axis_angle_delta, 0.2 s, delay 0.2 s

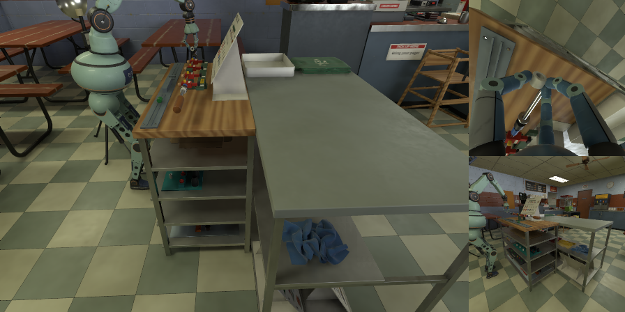R 456 251 932, 10 1 -99, 99 -1 10, 15, tips 0 -35 146, 5 1 146, -6 2 146. Base. Camera 662 -1657 1332, 3 83 -56, 100 -3 0

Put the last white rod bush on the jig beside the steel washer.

position: 2.5 0.8 -1.8; rotation: 0.09 -1.00 0.03 3.8; gripper: 1.5; thumb: 0.0 0.9 -0.2; index: -1.5 -0.7 -0.9; middle: 1.3 -0.6 -0.8
